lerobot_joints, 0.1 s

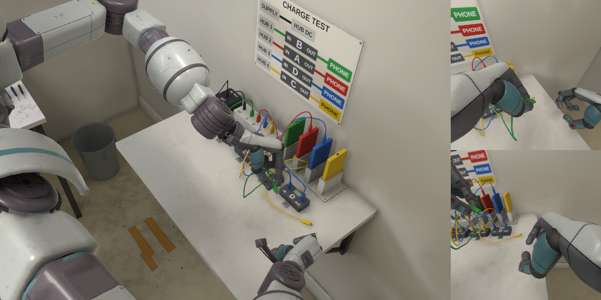R joints 64 81 -92 116 -7 -15 132, 560 -332 879, 19 60 -78, 97 -23 6, 10, tips 24 36 133, 26 80 135, 9 54 92. L joints 99 22 -107 111 34 -52 114, 602 -204 1003, -6 -46 -88, -99 16 -1, 0, tips 26 -43 153, 25 -70 156, 9 -56 79. Torso joints 543. Base. Camera 73 -696 1882, 41 55 -73, 80 -60 0
{"right_j1.pos": 63.9, "right_j2.pos": 80.6, "right_j3.pos": -91.8, "right_j4.pos": 115.6, "right_j5.pos": -7.2, "right_j6.pos": -15.5, "right_j7.pos": 131.9, "right_grip.pos": 9, "right_thumb_x.pos": 24.3, "right_thumb_y.pos": 36.4, "right_thumb_z.pos": 133.3, "right_index_x.pos": 25.9, "right_index_y.pos": 79.8, "right_index_z.pos": 135.4, "right_middle_x.pos": 8.9, "right_middle_y.pos": 54.3, "right_middle_z.pos": 92.4, "left_j1.pos": 98.7, "left_j2.pos": 22.1, "left_j3.pos": -106.8, "left_j4.pos": 111.5, "left_j5.pos": 34.3, "left_j6.pos": -51.6, "left_j7.pos": 113.6, "left_grip.pos": 0, "left_thumb_x.pos": 25.8, "left_thumb_y.pos": -43.0, "left_thumb_z.pos": 153.3, "left_index_x.pos": 25.1, "left_index_y.pos": -70.0, "left_index_z.pos": 156.1, "left_middle_x.pos": 8.6, "left_middle_y.pos": -55.8, "left_middle_z.pos": 78.8, "t1.pos": 542.7, "forward.pos": 0.0, "left.pos": 0.0, "turn_left.pos": 0.0}

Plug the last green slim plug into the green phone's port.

{"right_j1.pos": 64.2, "right_j2.pos": 80.7, "right_j3.pos": -91.9, "right_j4.pos": 115.7, "right_j5.pos": -6.8, "right_j6.pos": -15.5, "right_j7.pos": 131.6, "right_grip.pos": 8, "right_thumb_x.pos": 24.2, "right_thumb_y.pos": 36.7, "right_thumb_z.pos": 133.2, "right_index_x.pos": 25.6, "right_index_y.pos": 79.5, "right_index_z.pos": 135.3, "right_middle_x.pos": 8.9, "right_middle_y.pos": 54.5, "right_middle_z.pos": 92.3, "left_j1.pos": 107.7, "left_j2.pos": 21.0, "left_j3.pos": -107.4, "left_j4.pos": 112.4, "left_j5.pos": 46.3, "left_j6.pos": -57.5, "left_j7.pos": 107.4, "left_grip.pos": 0, "left_thumb_x.pos": 28.2, "left_thumb_y.pos": -59.1, "left_thumb_z.pos": 148.2, "left_index_x.pos": 27.0, "left_index_y.pos": -53.6, "left_index_z.pos": 150.8, "left_middle_x.pos": 8.6, "left_middle_y.pos": -55.8, "left_middle_z.pos": 78.7, "t1.pos": 541.8, "forward.pos": 0.0, "left.pos": -0.1, "turn_left.pos": 0.0}
